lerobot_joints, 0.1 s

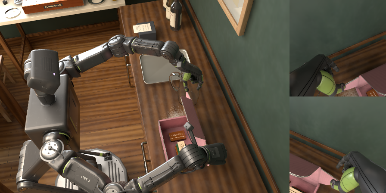R joints 95 45 -63 61 85 -75 19, 650 -306 238, 4 33 -94, 100 3 5, 21, tips 15 21 124, 15 72 126, 6 43 74, -10 40 66, -22 39 60. L joints 103 14 -79 56 80 -73 52, 658 18 235, -5 -34 -94, -100 -3 6, 21, tips 15 -22 125, 15 -73 126, 7 -43 75, -10 -40 66, -21 -39 59. Torso joints 374. Base. Camera 384 -753 1243, 4 60 -80, 99 -14 -6
{"right_j1.pos": 95.1, "right_j2.pos": 44.7, "right_j3.pos": -63.4, "right_j4.pos": 60.6, "right_j5.pos": 85.0, "right_j6.pos": -74.6, "right_j7.pos": 18.5, "right_grip.pos": 22, "right_thumb_x.pos": 14.6, "right_thumb_y.pos": 21.4, "right_thumb_z.pos": 124.4, "right_index_x.pos": 15.2, "right_index_y.pos": 71.9, "right_index_z.pos": 125.5, "right_middle_x.pos": 6.4, "right_middle_y.pos": 43.5, "right_middle_z.pos": 73.9, "right_ring_x.pos": -10.0, "right_ring_y.pos": 40.5, "right_ring_z.pos": 66.1, "right_little_x.pos": -21.5, "right_little_y.pos": 39.2, "right_little_z.pos": 59.7, "left_j1.pos": 103.1, "left_j2.pos": 13.6, "left_j3.pos": -78.7, "left_j4.pos": 55.6, "left_j5.pos": 80.4, "left_j6.pos": -72.5, "left_j7.pos": 52.4, "left_grip.pos": 22, "left_thumb_x.pos": 15.2, "left_thumb_y.pos": -21.6, "left_thumb_z.pos": 124.8, "left_index_x.pos": 15.2, "left_index_y.pos": -72.7, "left_index_z.pos": 125.5, "left_middle_x.pos": 6.5, "left_middle_y.pos": -43.4, "left_middle_z.pos": 74.6, "left_ring_x.pos": -9.8, "left_ring_y.pos": -40.2, "left_ring_z.pos": 66.2, "left_little_x.pos": -21.4, "left_little_y.pos": -39.4, "left_little_z.pos": 59.1, "t1.pos": 373.6, "forward.pos": 0.0, "left.pos": 0.0, "turn_left.pos": 0.0}

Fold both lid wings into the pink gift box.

{"right_j1.pos": 95.7, "right_j2.pos": 42.5, "right_j3.pos": -63.6, "right_j4.pos": 55.5, "right_j5.pos": 85.7, "right_j6.pos": -76.2, "right_j7.pos": 16.1, "right_grip.pos": 22, "right_thumb_x.pos": 14.7, "right_thumb_y.pos": 21.3, "right_thumb_z.pos": 124.5, "right_index_x.pos": 14.5, "right_index_y.pos": 72.8, "right_index_z.pos": 125.9, "right_middle_x.pos": 6.3, "right_middle_y.pos": 43.5, "right_middle_z.pos": 74.0, "right_ring_x.pos": -10.0, "right_ring_y.pos": 40.5, "right_ring_z.pos": 66.1, "right_little_x.pos": -21.3, "right_little_y.pos": 39.2, "right_little_z.pos": 59.8, "left_j1.pos": 103.1, "left_j2.pos": 13.7, "left_j3.pos": -78.7, "left_j4.pos": 55.8, "left_j5.pos": 80.3, "left_j6.pos": -72.6, "left_j7.pos": 52.6, "left_grip.pos": 23, "left_thumb_x.pos": 15.3, "left_thumb_y.pos": -21.1, "left_thumb_z.pos": 124.8, "left_index_x.pos": 15.0, "left_index_y.pos": -73.0, "left_index_z.pos": 125.6, "left_middle_x.pos": 6.5, "left_middle_y.pos": -43.5, "left_middle_z.pos": 75.0, "left_ring_x.pos": -10.6, "left_ring_y.pos": -40.2, "left_ring_z.pos": 65.8, "left_little_x.pos": -21.4, "left_little_y.pos": -39.2, "left_little_z.pos": 59.2, "t1.pos": 373.6, "forward.pos": 0.0, "left.pos": 0.2, "turn_left.pos": 0.0}
